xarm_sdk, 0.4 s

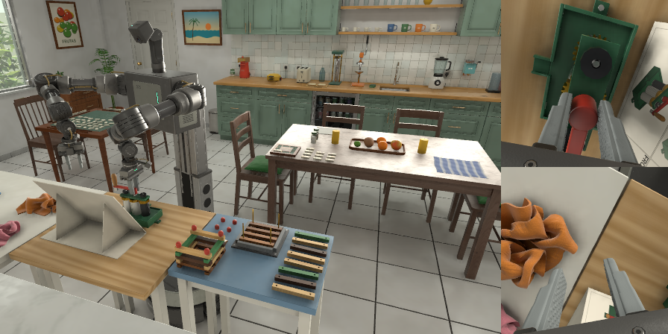R 430 -260 203, 0 0 -100, -82 57 0, 41. L 353 116 154, 0 0 -100, 95 32 0, 27. Base. Camera 1134 1396 880, -73 -56 -40, -61 79 -1
right.set_servo_cartesian([429.9, -259.7, 203.0, 179.9, -0.1, -125.0])
right.set_gripper_position(315)
left.set_servo_cartesian([353.3, 115.7, 154.0, -179.9, -0.1, 108.4])
left.set_gripper_position(212)
base.move(0.0, 0.0, 0.0)

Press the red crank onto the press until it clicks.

right.set_servo_cartesian([430.1, -259.7, 202.9, 179.9, -0.2, -125.0])
left.set_servo_cartesian([353.5, 115.5, 144.7, -179.8, 0.1, 108.4])
left.set_gripper_position(1)
